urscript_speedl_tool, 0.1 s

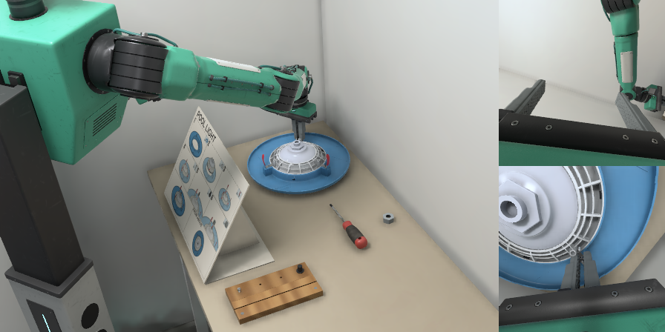R 39 1154 1771, 0 100 0, -81 0 58, 7. L -298 796 1609, 95 -27 14, 27 96 2, 110. Base. Camera 1202, -6 58 81, 99 10 0

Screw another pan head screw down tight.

speedl(in_tool([0.000, 0.000, 0.000, 0.00, 0.00, -0.24]), a=5) # right
rq_move(244) # right
speedl(in_tool([0.000, 0.000, 0.000, 0.00, 0.00, 0.00]), a=5) # left
rq_move(0) # left
set_base([0.000, 0.000, 0.00])
